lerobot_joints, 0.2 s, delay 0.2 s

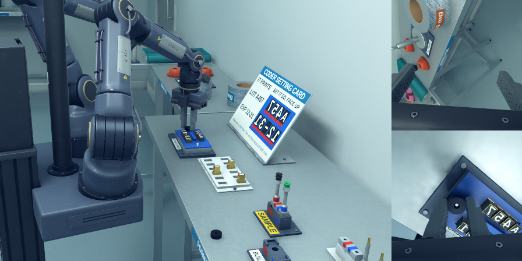R joints -75 56 -54 95 30 61 163, 396 60 47, 0 0 -100, 53 -85 0, 24. L joints 40 -27 18 127 -33 29 100, 348 409 208, 58 41 -71, -74 -11 -66, 110. Torso joints 479. Base. Camera -262 -1289 602, 42 83 -36, 90 -44 4
{"right_j1.pos": -75.5, "right_j2.pos": 55.8, "right_j3.pos": -54.2, "right_j4.pos": 95.0, "right_j5.pos": 29.6, "right_j6.pos": 60.8, "right_j7.pos": 163.1, "right_grip.pos": 21, "left_j1.pos": 39.7, "left_j2.pos": -26.9, "left_j3.pos": 17.5, "left_j4.pos": 126.8, "left_j5.pos": -33.2, "left_j6.pos": 29.0, "left_j7.pos": 100.2, "left_grip.pos": 100, "t1.pos": 479.2, "forward.pos": 0.0, "left.pos": 0.0, "turn_left.pos": 0.0}

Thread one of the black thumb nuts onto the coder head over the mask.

{"right_j1.pos": -75.5, "right_j2.pos": 55.9, "right_j3.pos": -54.2, "right_j4.pos": 94.9, "right_j5.pos": 29.5, "right_j6.pos": 61.0, "right_j7.pos": 163.4, "right_grip.pos": 31, "left_j1.pos": 39.7, "left_j2.pos": -26.9, "left_j3.pos": 17.5, "left_j4.pos": 126.8, "left_j5.pos": -33.2, "left_j6.pos": 29.0, "left_j7.pos": 100.2, "left_grip.pos": 100, "t1.pos": 479.3, "forward.pos": 0.0, "left.pos": 0.0, "turn_left.pos": 0.0}
